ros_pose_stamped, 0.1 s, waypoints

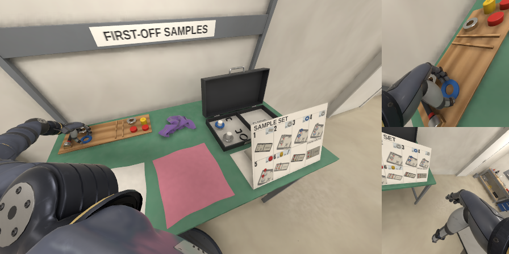R 386 -472 1225, 0 0 -100, 100 0 0, 96, tips 15 -12 123, 21 106 124, 4 106 125, -13 107 122, -28 104 102. L 211 816 879, 2 1 -100, -93 -37 -2, 45, tips 15 -11 124, 24 -70 125, 6 -72 125, -10 -40 61, -21 -40 55. Base. Head 32 46. Camera 119 42 1460, 59 36 -72, 52 -85 0
right_pose: {position: {x: 0.3864, y: -0.4721, z: 1.2252}, orientation: {x: -0.707, y: -0.707, z: 0.000, w: 0.000}}
right_gripper: {position: 0.0960}
right_thumb: {thumb_x: 0.0149, thumb_y: -0.0120, thumb_z: 0.1231}
right_index: {index_x: 0.0211, index_y: 0.1056, index_z: 0.1242}
right_middle: {middle_x: 0.0039, middle_y: 0.1063, middle_z: 0.1253}
right_ring: {ring_x: -0.0126, ring_y: 0.1067, ring_z: 0.1216}
right_little: {little_x: -0.0282, little_y: 0.1044, little_z: 0.1022}
left_pose: {position: {x: 0.2108, y: 0.8164, z: 0.8786}, orientation: {x: -0.828, y: 0.561, z: -0.004, w: 0.010}}
left_gripper: {position: 0.0453}
left_thumb: {thumb_x: 0.0153, thumb_y: -0.0111, thumb_z: 0.1243}
left_index: {index_x: 0.0240, index_y: -0.0703, index_z: 0.1252}
left_middle: {middle_x: 0.0062, middle_y: -0.0724, middle_z: 0.1255}
left_ring: {ring_x: -0.0096, ring_y: -0.0402, ring_z: 0.0606}
left_little: {little_x: -0.0211, little_y: -0.0400, little_z: 0.0548}
base: {forward: 0.0000, left: 0.0000, turn_left: 0.000}
head: {pan: 0.551, tilt: 0.800}

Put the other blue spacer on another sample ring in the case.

right_pose: {position: {x: 0.3870, y: -0.4717, z: 1.2250}, orientation: {x: -0.707, y: -0.707, z: 0.000, w: 0.000}}
left_pose: {position: {x: 0.2113, y: 0.8173, z: 0.8827}, orientation: {x: -0.827, y: 0.562, z: -0.005, w: 0.011}}
left_gripper: {position: 0.0267}
left_thumb: {thumb_x: 0.0153, thumb_y: -0.0187, thumb_z: 0.1243}
left_index: {index_x: 0.0233, index_y: -0.0667, index_z: 0.1246}
left_middle: {middle_x: 0.0062, middle_y: -0.0671, middle_z: 0.1245}
left_ring: {ring_x: -0.0097, ring_y: -0.0402, ring_z: 0.0613}
left_little: {little_x: -0.0207, little_y: -0.0401, little_z: 0.0547}
head: {pan: 0.540, tilt: 0.799}
